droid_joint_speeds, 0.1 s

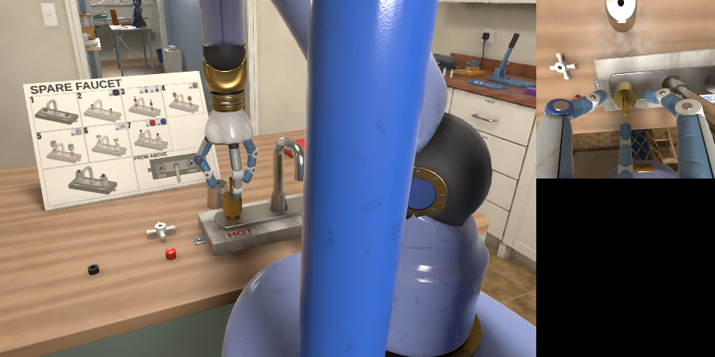R joints -45 33 -43 112 31 46 108, 481 79 958, 1 -1 -100, -55 -84 0, 61, tips 0 -39 147, 34 19 147, -33 19 147. Torso joints 580. Base. Camera -218 254 1290, 86 -31 -41, -34 -94 -1

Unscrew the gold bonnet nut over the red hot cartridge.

[0.05, 0.06, 0.05, 0.01, 0.06, -0.06, -0.05, 0.58, 0.000, 0.022, 0.001, -0.017, -0.015, 0.001, 0.025, -0.015, 0.000, -0.001, 0.000, 0.000, 0.00]
